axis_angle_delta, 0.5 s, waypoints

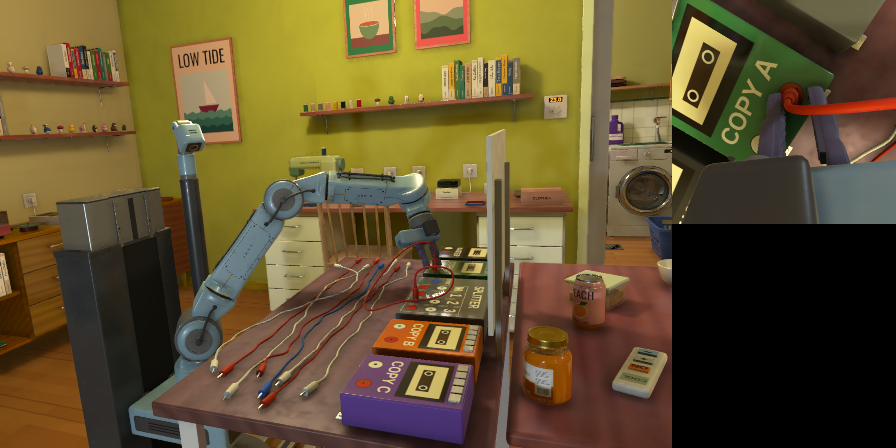R 636 186 64, 37 -43 -82, -76 -65 0, 20. Base. Camera 853 -972 392, -37 91 -19, 93 36 -7

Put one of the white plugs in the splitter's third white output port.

position: -5.0 3.3 10.6; rotation: 0.88 0.38 -0.30 26.8; gripper: 2.3
base: 0.0 0.0 0.0
